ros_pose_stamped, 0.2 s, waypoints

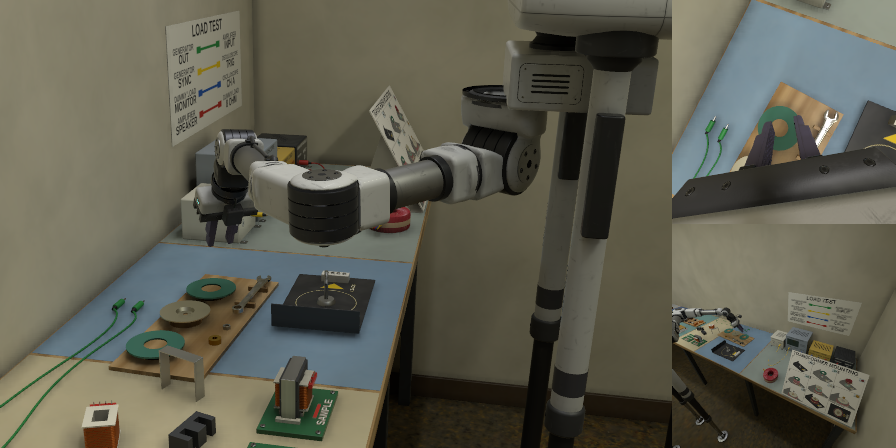R 746 -111 123, 28 -37 -89, -80 -60 0, 28. Base. Camera 308 1250 640, 15 -93 -33, -99 -16 1
pose: {position: {x: 0.7455, y: -0.1112, z: 0.1234}, orientation: {x: 0.868, y: -0.435, z: 0.215, w: 0.106}}
gripper: {position: 0.0283}
base: {forward: 0.0000, left: 0.0000, turn_left: 0.000}

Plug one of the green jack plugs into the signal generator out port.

pose: {position: {x: 0.7828, y: -0.0843, z: 0.1200}, orientation: {x: 0.830, y: -0.508, z: 0.196, w: 0.119}}
base: {forward: 0.0000, left: -0.0001, turn_left: 0.000}
